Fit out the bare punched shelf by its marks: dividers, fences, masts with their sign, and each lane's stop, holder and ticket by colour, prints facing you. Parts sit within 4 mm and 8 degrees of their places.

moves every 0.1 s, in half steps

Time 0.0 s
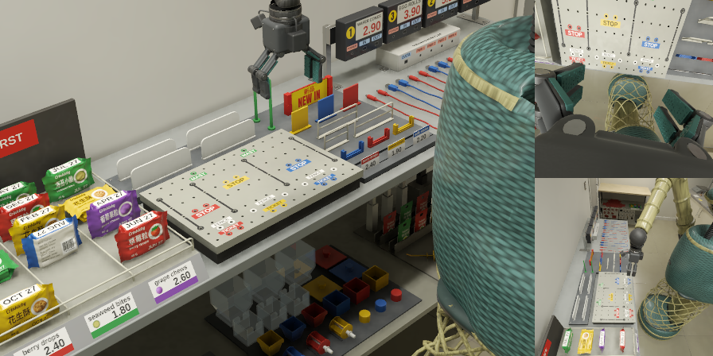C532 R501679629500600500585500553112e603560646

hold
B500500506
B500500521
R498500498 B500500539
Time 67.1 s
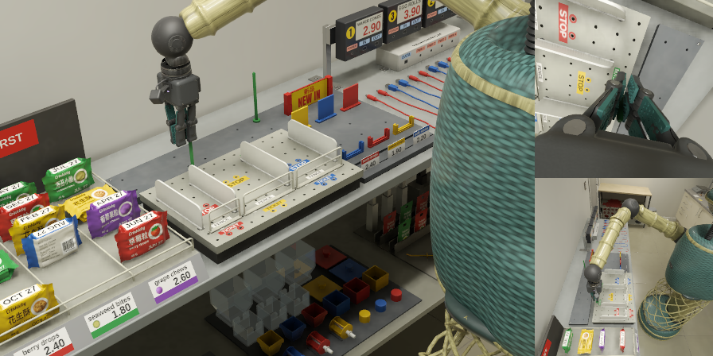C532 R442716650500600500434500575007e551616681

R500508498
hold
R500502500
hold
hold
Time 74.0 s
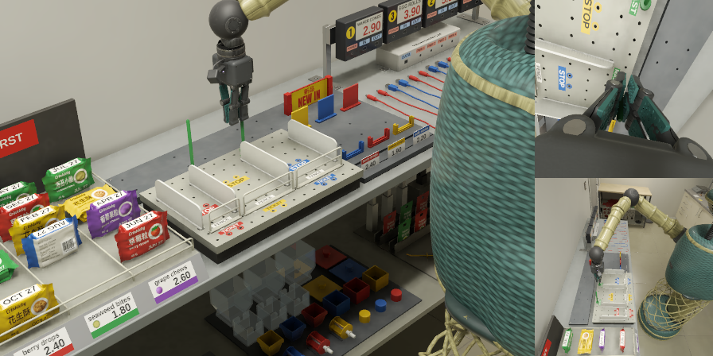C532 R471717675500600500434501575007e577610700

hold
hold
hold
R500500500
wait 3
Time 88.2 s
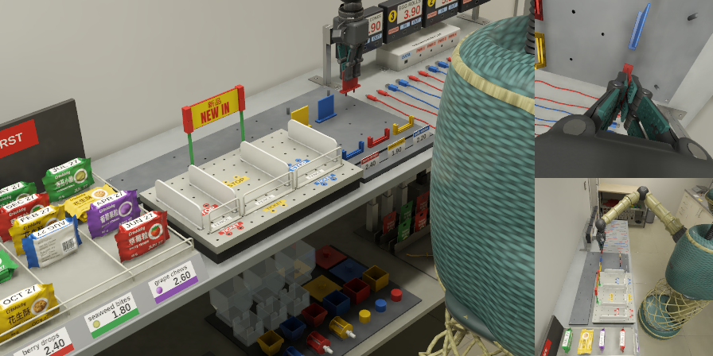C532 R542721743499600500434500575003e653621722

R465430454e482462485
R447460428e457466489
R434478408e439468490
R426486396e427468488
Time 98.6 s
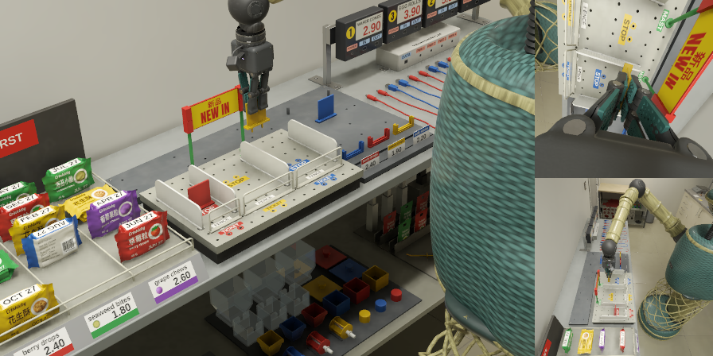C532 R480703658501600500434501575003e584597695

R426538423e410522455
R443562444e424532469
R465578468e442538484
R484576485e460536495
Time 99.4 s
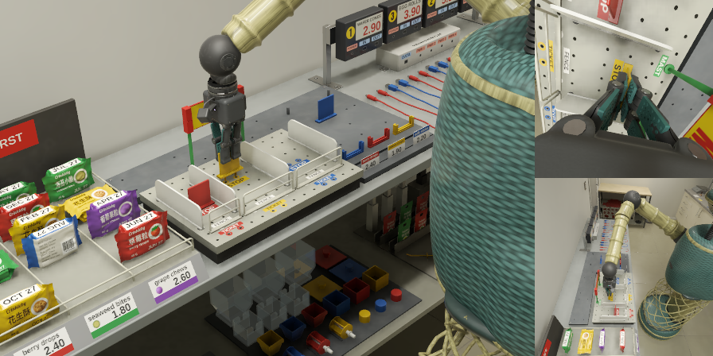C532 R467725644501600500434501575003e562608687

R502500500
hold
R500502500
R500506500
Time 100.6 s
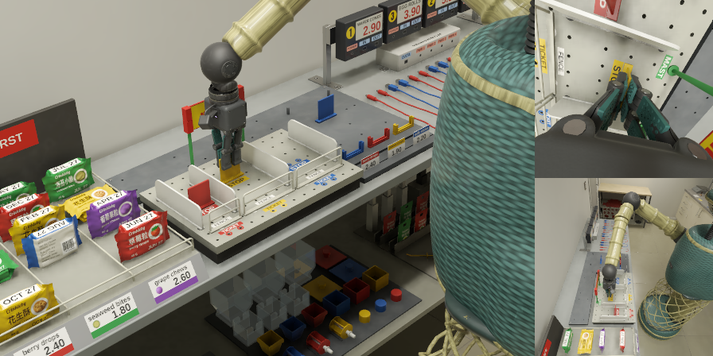C532 R467729645500600500434501575003e561610687

R500508498
hold
R500506500
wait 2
R500500500
hold
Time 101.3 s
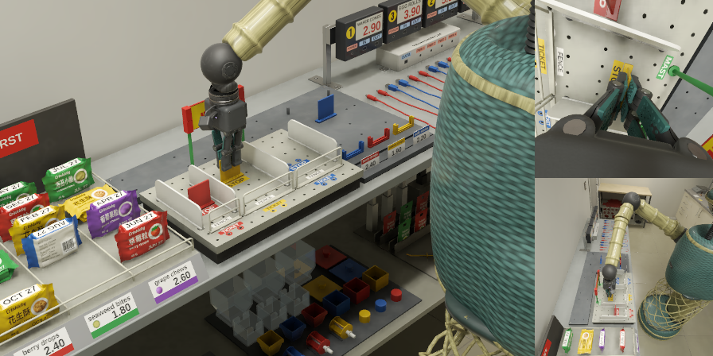C532 R467729645500600500434500575003e561610687

hold
hold
R500500500500500500510
R500500500500500500506
hold
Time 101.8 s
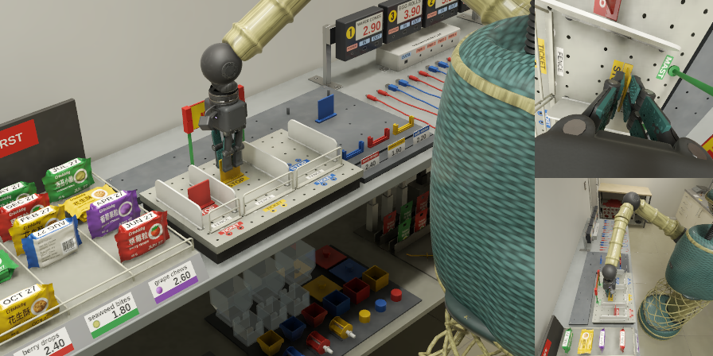C532 R467729645500600500434500575015e561610687

hold
R500492498500500500520
R500474498
R500450500
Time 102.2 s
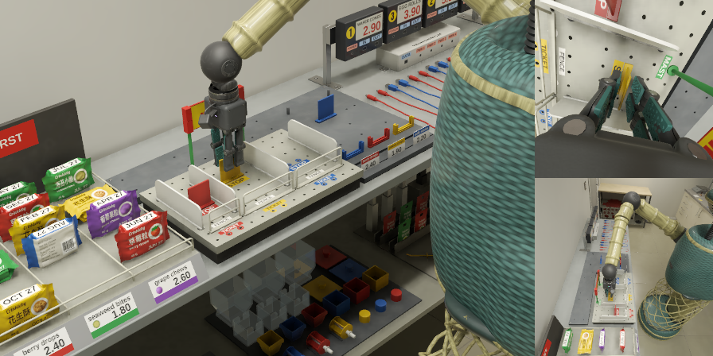C532 R467727645500600500434500575029e562608687

R502420502e529464499
R512408512e543460507
R537424535e563464523
R561454559e579474540
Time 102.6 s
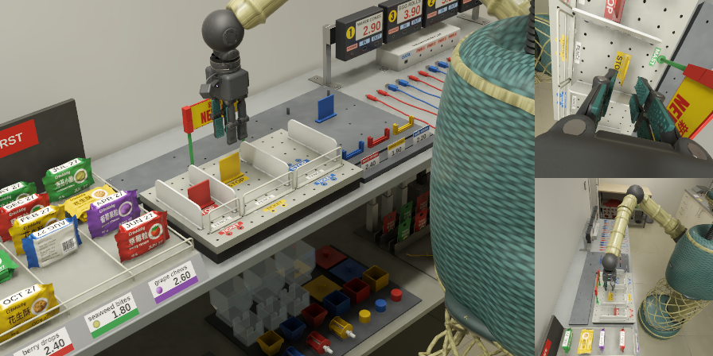C532 R471710648500600500434500575032e571600688

R580484578e589486551
R587506586e592494554
R587518588e590504554
R584520593e591510552
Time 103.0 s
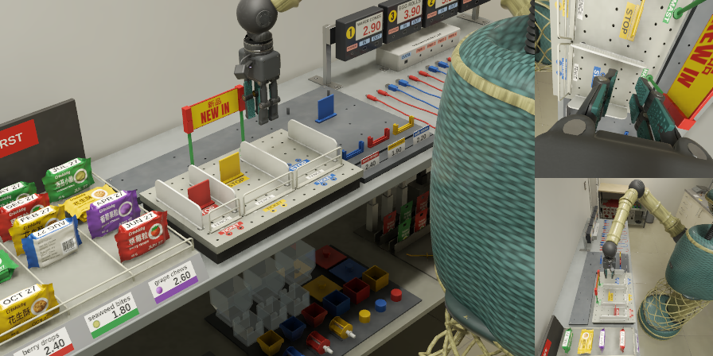C532 R488710666500600499434500575032e591599700

R581520597e589514547
R578520600e588518545
R572520601e584520541
R566520604e581524538
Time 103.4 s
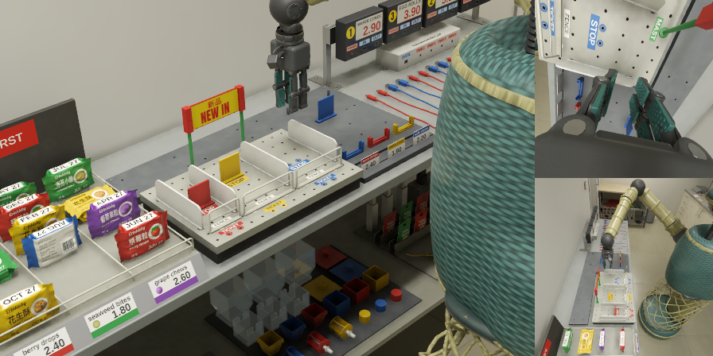C532 R505714687500600499434500575032e610603710

R561520608e578528533
R557520609e570530530
R554522613e564532527
R549524608e555530523
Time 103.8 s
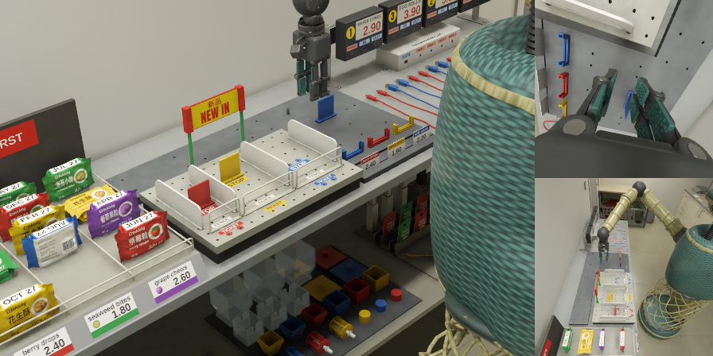C532 R518719711500600499434501575032e626610717

R542528598e543532519
R532532576e530526515
R521536546e512524512
R509530520e501516508
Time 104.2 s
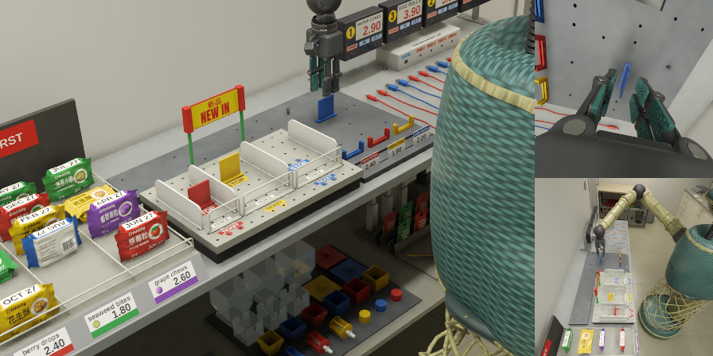C532 R525726728500600499434501575032e633616721

R501518504
hold
hold
hold
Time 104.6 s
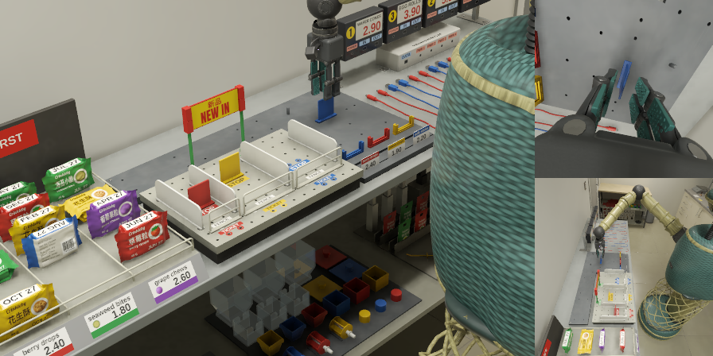C532 R526728729500600499434501575032e633617721

hold
R500526500
R500550500
R500548500
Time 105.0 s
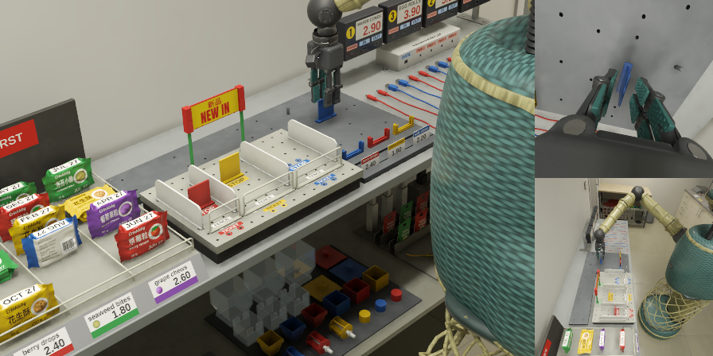C532 R526735729500600499434501575032e631619722

R498526500500500500468
R501510496e499510504
hold
hold
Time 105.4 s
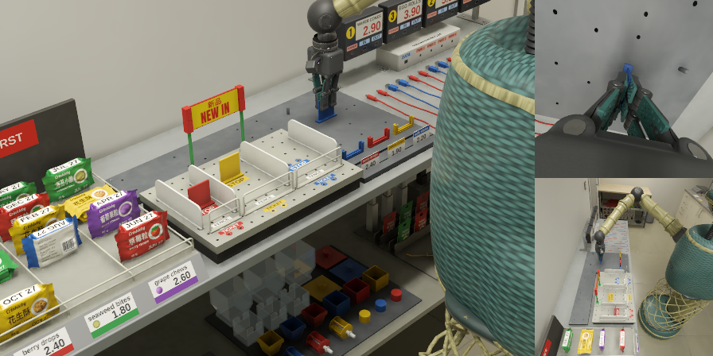C532 R526737728500600499434501575003e630621723

R498496500
R498476500
R499450496
R495418483e519464485
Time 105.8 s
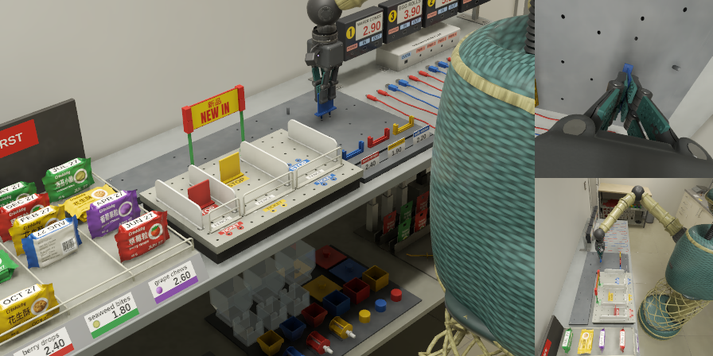C532 R525732728500600499434501575003e631618722

R488398463e515454480
R476404435e500448476
R467422409e480448472
R462446388e463452469
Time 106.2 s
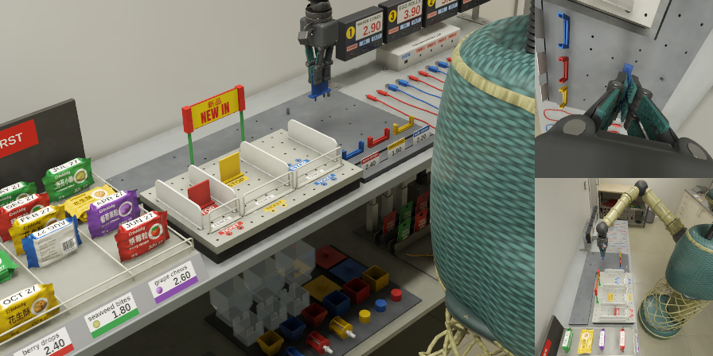C532 R520711713500600500434500575003e631608717

R459462380500500500500e452458470
R460476378e444464470
R458482377e438466469
R458490377e431470466
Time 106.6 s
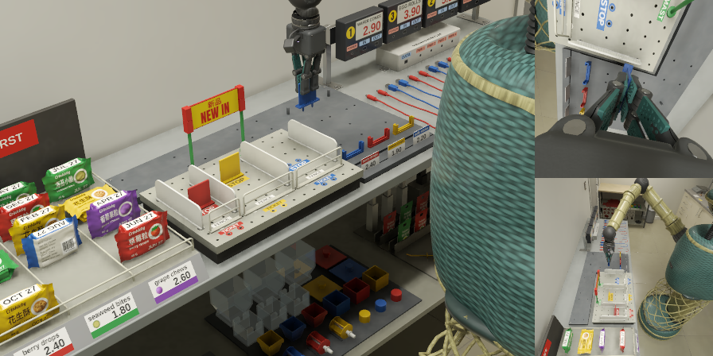C532 R511706686500600500434500575003e620599710

R458498375e425474463
R464518390e426486469
R469538410e427498476
R478560438e434512485
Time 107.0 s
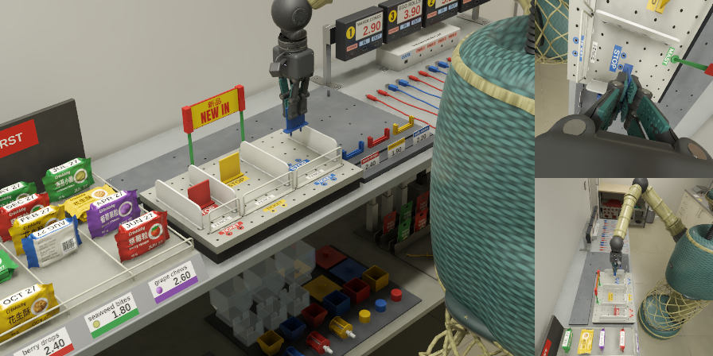C532 R504712664500600500434500575003e603595702

R486570461e444522495
R493568479e459526501
R497554491e471522503
R500530498
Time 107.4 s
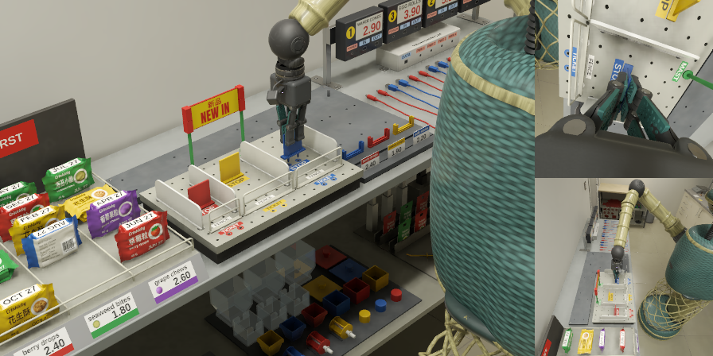C532 R503725660500600500434500575003e594599702

hold
hold
hold
hold
R500504500
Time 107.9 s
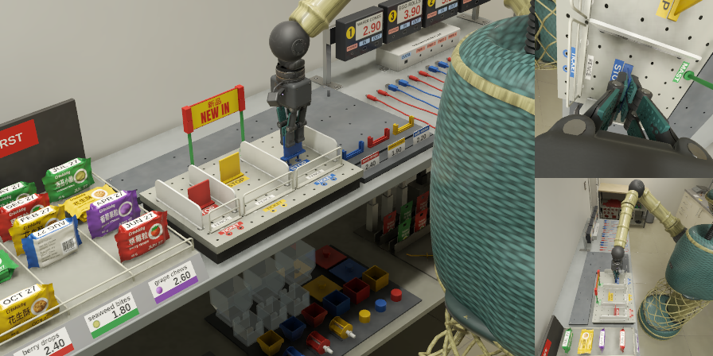C532 R503725661500600500434500575003e593600702

R500508500
R500510500
R500508500
R500508500
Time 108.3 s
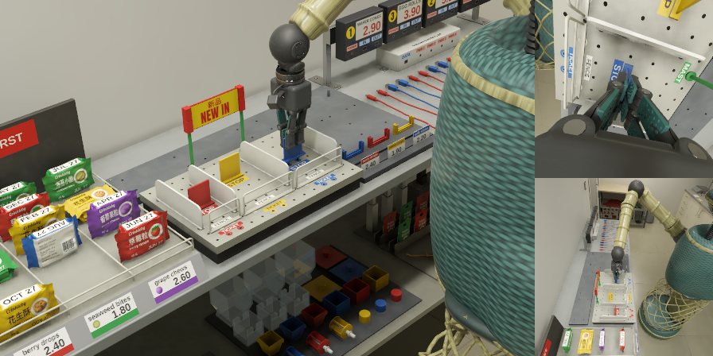C532 R503727661500600500434500575003e592600702

R500510500
R500510500
R500510500
R500510498
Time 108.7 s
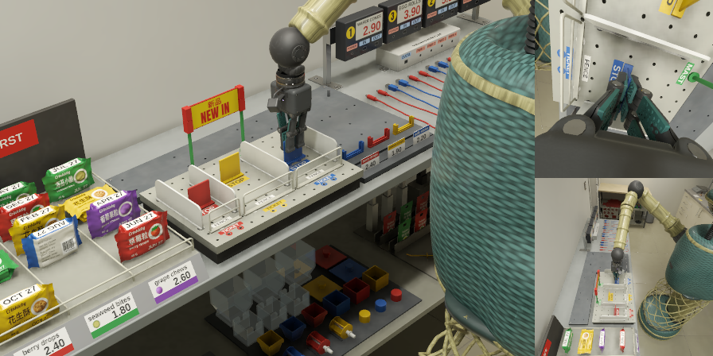C532 R503729661500600500434500575003e591601702

R500508498
hold
R500502500
hold
hold
R500500500
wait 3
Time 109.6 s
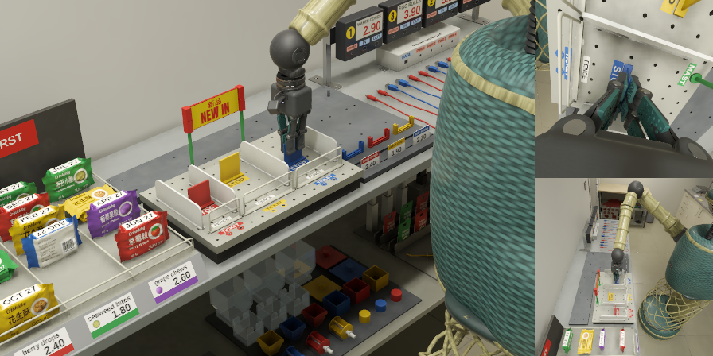C532 R503730661500600500434500575003e591602702

R500500500500500500510
R500500500500500500506
hold
hold
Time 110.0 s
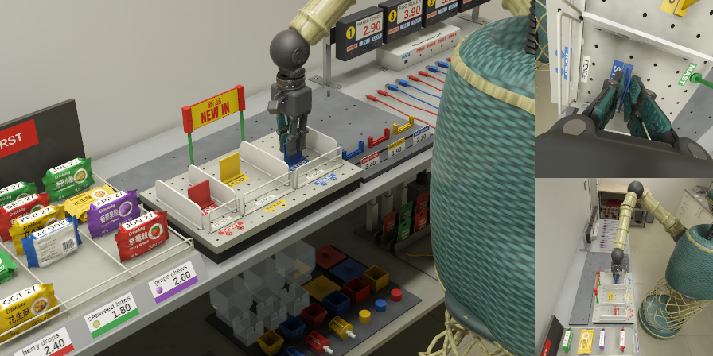C532 R503730661500600500434500575012e591602702

R500492498500500500520
R500474498
R502452500
R506432503e539472498
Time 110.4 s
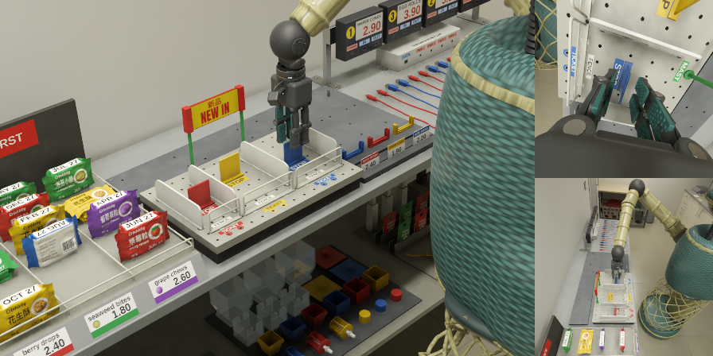C532 R503723661500600500434500575032e594599701

R520432513e554474505
R551458533e574484517
R581490550e591496527
R596516559e598508533
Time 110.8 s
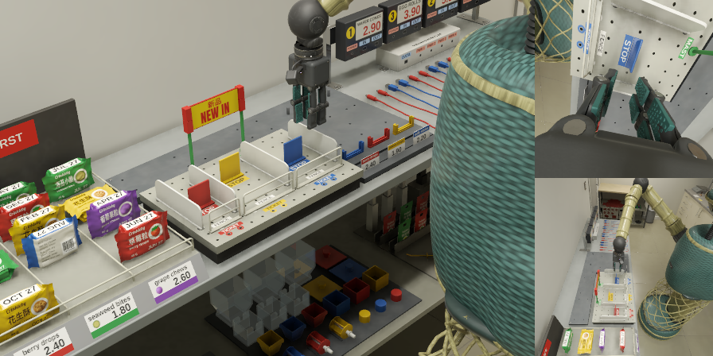C532 R516716669500600500434500575032e609595704

R601528562e600516535
R602536560e600522533
R600538559e599524529
R599542561e597528524
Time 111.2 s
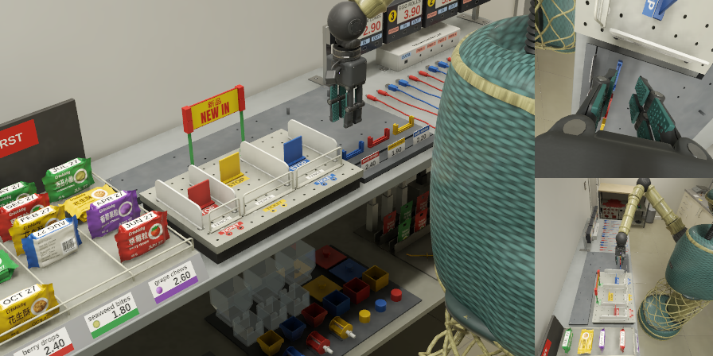C532 R537724682499600500434500575032e631600712

R594544558e592530521
R579544548e576532517
R561542537e553528513
R537542522e523522510
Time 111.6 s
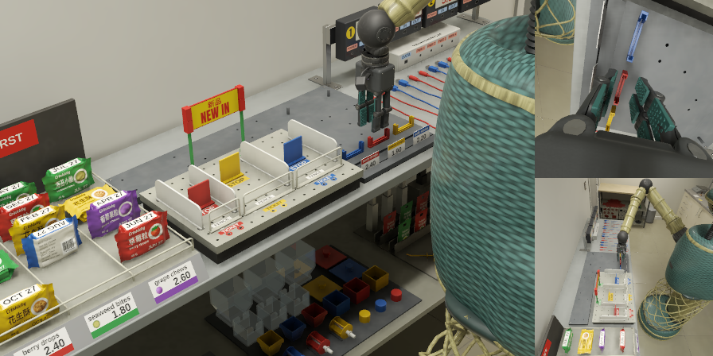C532 R553733692499600499434500575032e648607716

R516534511e501514508
R506518503e495508505
hold
hold
